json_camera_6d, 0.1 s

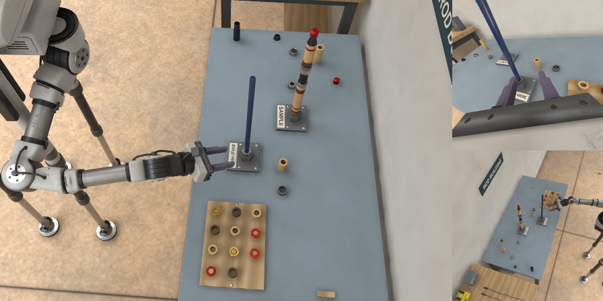R 1 20 1278, 86 -13 50, 39 80 -47, 45. Base. Camera 1267, 0 -49 -87
{"arm": {"position": [0.001, 0.020, 1.278], "rotation": [0.335, -0.591, -0.734, 0.386, 0.796, -0.465], "gripper": 0.045}, "base": [0.000, 0.000, 0.000]}

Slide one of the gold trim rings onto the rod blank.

{"arm": {"position": [-0.010, 0.068, 1.273], "rotation": [0.449, -0.627, -0.637, 0.443, 0.775, -0.450], "gripper": 0.045}, "base": [0.000, 0.000, 0.000]}
